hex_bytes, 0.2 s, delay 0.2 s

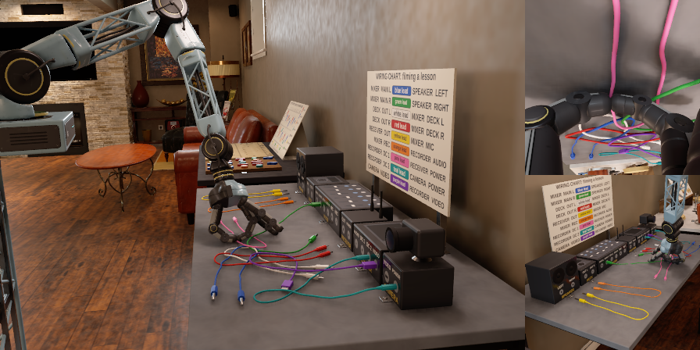R -84 462 1325, 20 90 -39, 97 -12 22, 0, tips 0 -12 158, 30 117 164, 0 6 161, -30 119 162. Camera 469, -1 20 98, 100 3 0

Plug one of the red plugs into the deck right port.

7FF80A7EB800800800FFD8008008008007F08098008008008007C581F
